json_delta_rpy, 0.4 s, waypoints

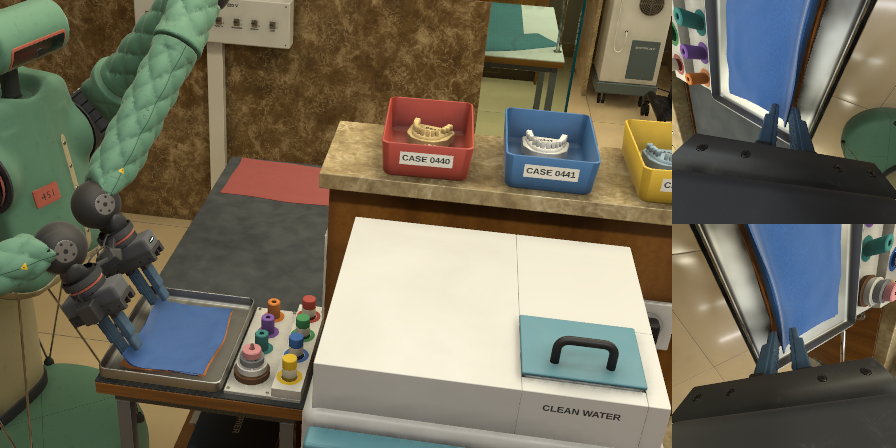R 579 -374 39, 48 12 -87, 84 21 50, 16. L 541 -225 38, 49 11 -87, -84 -21 -50, 16. Base. Camera 1360 -1414 998, -32 81 -49, 92 39 4

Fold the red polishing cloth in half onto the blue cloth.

{"right": {"position": {"x": -17.4, "y": -1.0, "z": 31.2}, "rotation": {"roll": -0.6, "pitch": 2.3, "yaw": 0.0}, "grip": 0.17}, "left": {"position": {"x": -16.9, "y": -1.2, "z": 31.7}, "rotation": {"roll": -0.3, "pitch": 2.5, "yaw": 0.0}, "grip": 0.17}, "base": {"forward": 0.1, "left": 0.0, "turn_left": 0.0}}
